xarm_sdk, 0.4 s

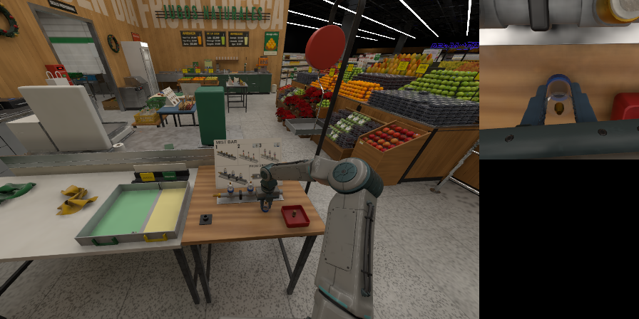R 605 30 27, -1 0 -100, 18 -98 0, 30. Camera 13 152 691, 85 2 -53, 3 -100 0
arm.set_servo_cartesian([604.6, 30.3, 26.7, -180.0, 0.4, 10.4])
arm.set_gripper_position(229)

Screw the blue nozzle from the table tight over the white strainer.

arm.set_servo_cartesian([605.1, 30.5, 46.5, -179.9, 0.5, 10.4])
arm.set_gripper_position(0)
